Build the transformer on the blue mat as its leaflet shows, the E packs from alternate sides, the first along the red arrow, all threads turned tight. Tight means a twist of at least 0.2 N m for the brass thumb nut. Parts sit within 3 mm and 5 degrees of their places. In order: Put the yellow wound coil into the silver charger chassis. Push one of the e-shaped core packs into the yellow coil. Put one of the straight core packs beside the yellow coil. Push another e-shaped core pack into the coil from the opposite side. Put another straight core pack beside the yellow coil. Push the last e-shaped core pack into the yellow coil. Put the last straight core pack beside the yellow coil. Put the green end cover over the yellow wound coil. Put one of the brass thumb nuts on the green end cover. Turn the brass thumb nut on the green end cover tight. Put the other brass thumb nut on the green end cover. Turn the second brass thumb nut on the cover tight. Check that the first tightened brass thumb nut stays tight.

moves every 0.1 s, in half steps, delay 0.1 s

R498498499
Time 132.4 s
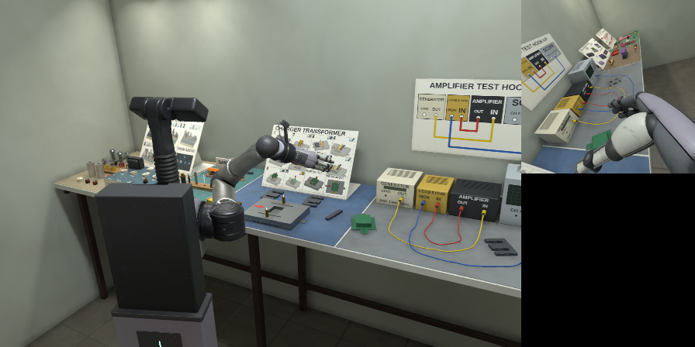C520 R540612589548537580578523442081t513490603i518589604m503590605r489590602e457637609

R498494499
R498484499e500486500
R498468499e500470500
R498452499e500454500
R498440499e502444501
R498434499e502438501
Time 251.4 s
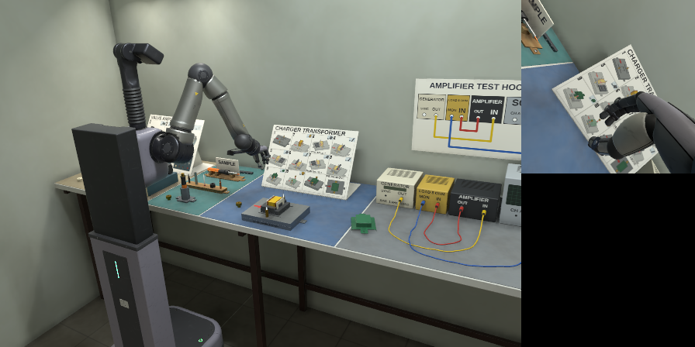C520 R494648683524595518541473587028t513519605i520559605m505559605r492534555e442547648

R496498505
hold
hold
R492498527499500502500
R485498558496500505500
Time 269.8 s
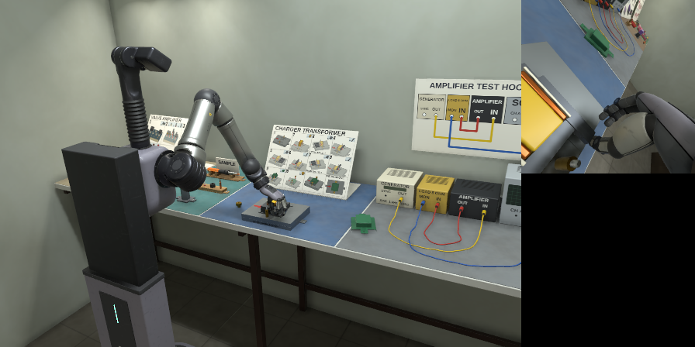C520 R505674619500600500586500449024t512521605i520557605m506558605r492534555e450565616

R514498525
R506498513
hold
hold
hold
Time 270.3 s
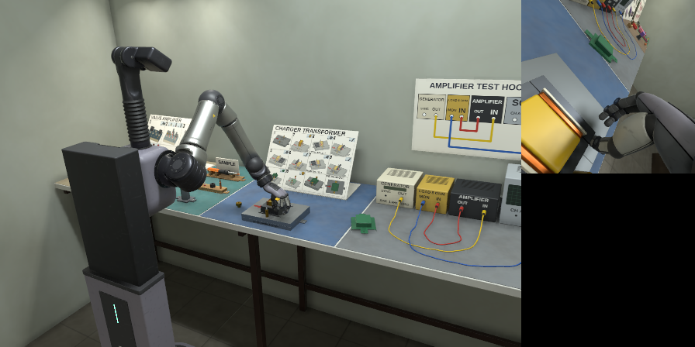C520 R508674624500600500586500449024t512521605i520557605m506558605r492534555e453566616

R493498489
R495498479
R514498473e511496493
R537498482
R552500509
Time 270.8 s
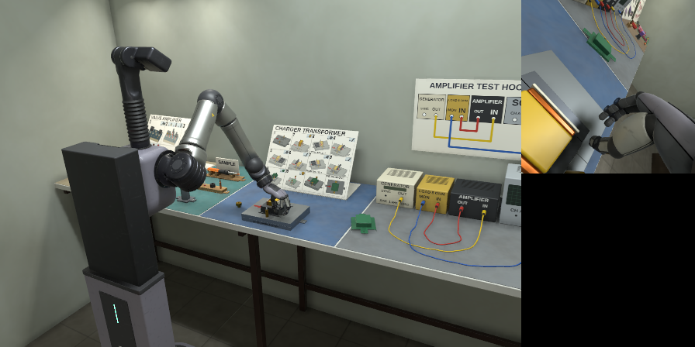C520 R508674621500600500586500449024t512521605i520557605m506558605r492534555e453566616

R555500542
R547500569
R537500578
R517500564
R499498542
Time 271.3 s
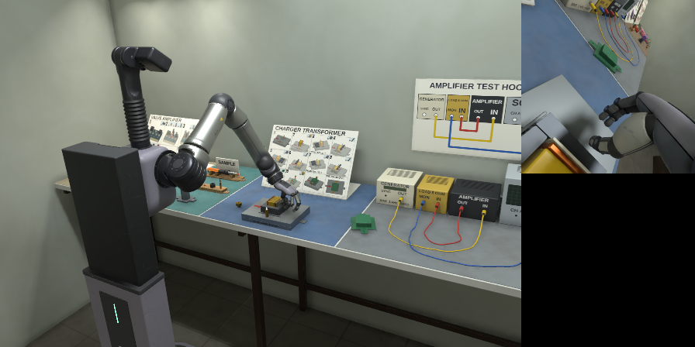C520 R518674630500600499586500448024t512521605i520557605m506558605r492534555e462569615

R490498522
hold
R493498502
hold
hold
R512482492t500498500e513488483
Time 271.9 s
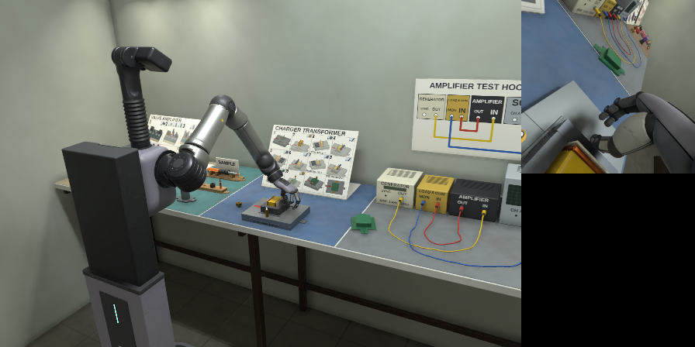C520 R518674634500600500586500448022t513523604i520557605m506558605r492534555e462571616

R529468485503498499500t500497500
R557460474505494493500t500498500
R579466465509488486500
R592480459512486474500t500501500
R599492458514482469500t500496500i500504500m500505500
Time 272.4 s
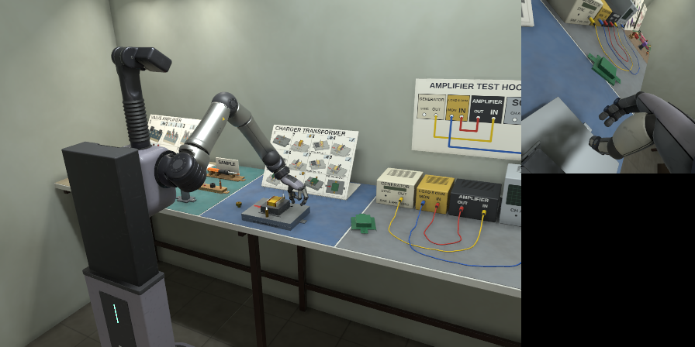C520 R527669630504600503588498452025t512520604i520557605m506558605r492534555e465568612

R603500457514482467500t500488500i500513500m500513500
R610502455515480471500t500480500i500521500m500520500
R615502455515478482500t500482500i500518500m500517500
R618502456514476490500
R621502455515476499500
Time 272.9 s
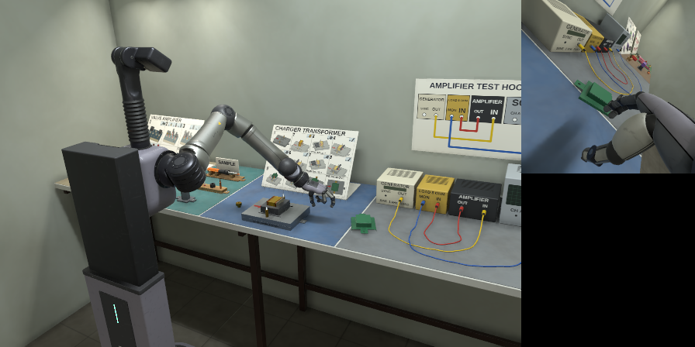C520 R550670622520597515592486463063t512502605i520578606m506577606r492534555e462581622

R624504454515476506500e609538447
R624504452515476512500e632514408
R619504454513476516500e630514390
R603500459512480515500e603528406
R580498468508484512500e571544435
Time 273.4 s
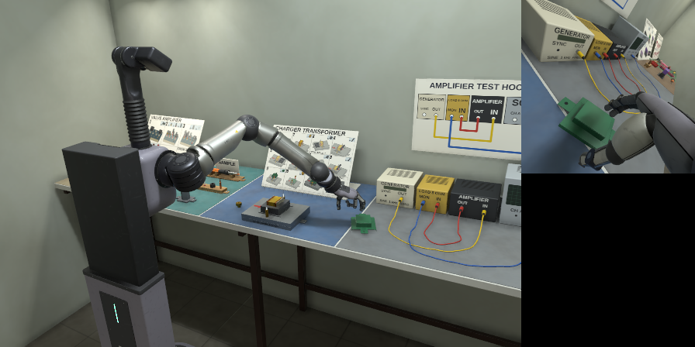C520 R574671614510596527597496478068t512499604i520579605m506579606r492534555e482589611

R548496479506490507500e539536463
hold
R506498496
hold
hold
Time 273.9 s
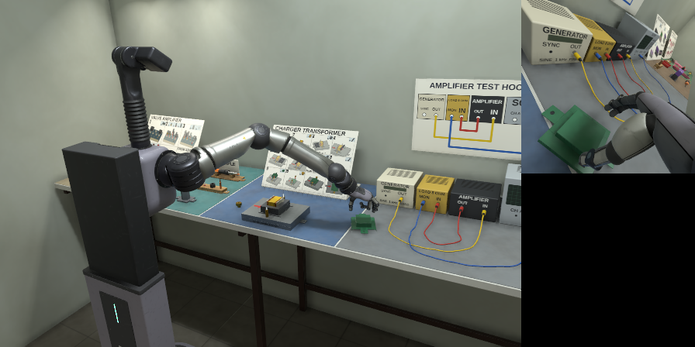C520 R583671610504595531599501484068t512499604i520580605m506579606r492534555e491594603

hold
R502520505
R505540510
R508556514
R507554515
R505550517
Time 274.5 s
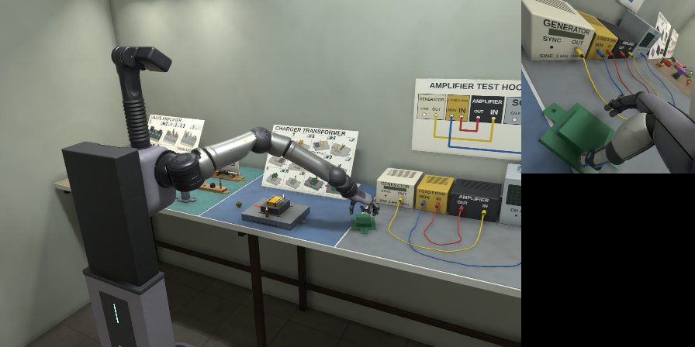C520 R584676611505595531599500484068t512499604i520580605m506579606r492534555e493599602

R501542513
R499528508
hold
hold
hold
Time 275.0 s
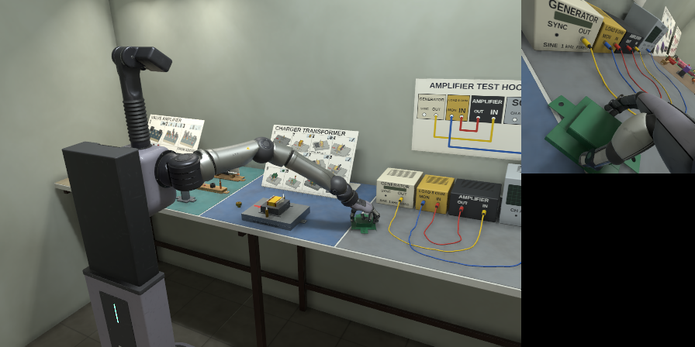C520 R584684614505595531599500484068t512499604i520580605m506579605r492534555e494606602

Rm499501500
Rt500505500i500495500m500495500
hold
R497500501t500505500m500495500
R497500501t500505500i500495500m500495500
Rt500505500i500495500m499495500
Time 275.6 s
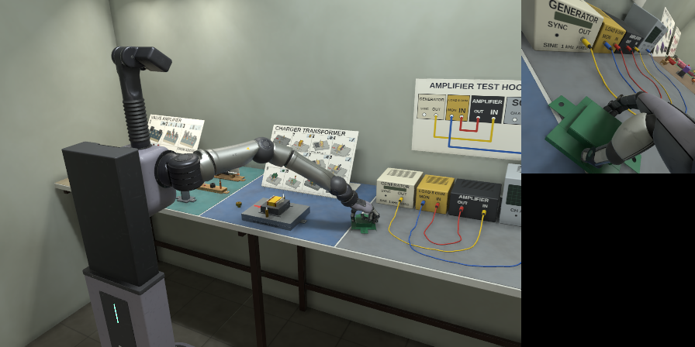C520 R585684614505595531599500484059t512504604i520575605m506576605r492534555e494607602

Rt500505500i500495500m499495500
Rt500504500i500495500m499495500
Rt500499500i500501500m500495500
Rt500499500i500501500m500495500
Rm500495500
Rt501509500i499495500m500497500
Rt501518498i499491499m500493499r500500498
